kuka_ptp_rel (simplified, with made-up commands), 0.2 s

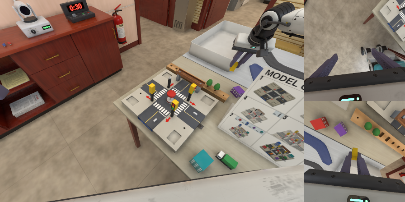R joints 102 56 -113 69 -94 64 45, 615 -493 953, 32 -18 -93, 49 87 0, 19. L joints -7 123 31 113 129 -95 36, 341 334 1163, 0 0 -100, 0 -100 0, 128. Torso joints 385. Base. Camera 144 -10 1346, 60 -8 -80, -13 -99 0

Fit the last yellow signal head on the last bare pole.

R: PTP_REL {A1 -0.74, A2 -1.80, A3 1.56, A4 0.85, A5 1.16, A6 -1.07, A7 -6.12}
R: GRIP(0.0)
L: PTP_REL {A1 0.03, A2 0.03, A3 0.03, A4 0.04, A5 0.04, A6 0.00, A7 0.06}
